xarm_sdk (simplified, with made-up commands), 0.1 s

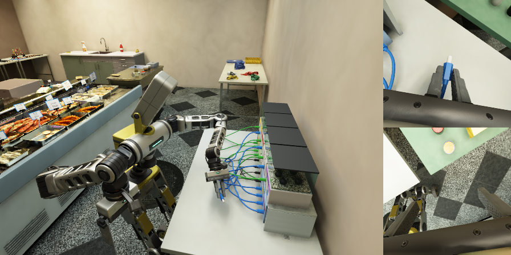R 350 -460 361, 0 0 -100, 0 -100 0, 110. L 472 13 133, 46 -48 -74, -73 -69 0, 16. Base. Camera 760 -751 911, -45 77 -45, 87 50 -2
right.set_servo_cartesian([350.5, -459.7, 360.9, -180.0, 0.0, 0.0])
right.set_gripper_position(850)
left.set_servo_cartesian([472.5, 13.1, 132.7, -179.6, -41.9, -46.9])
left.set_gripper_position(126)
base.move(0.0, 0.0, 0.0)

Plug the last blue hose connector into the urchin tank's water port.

right.set_servo_cartesian([350.6, -459.9, 360.4, -180.0, 0.0, 0.0])
left.set_servo_cartesian([484.5, 21.2, 146.7, -179.6, -41.9, -36.9])
left.set_gripper_position(2)
base.move(-0.1, 0.0, 0.0)
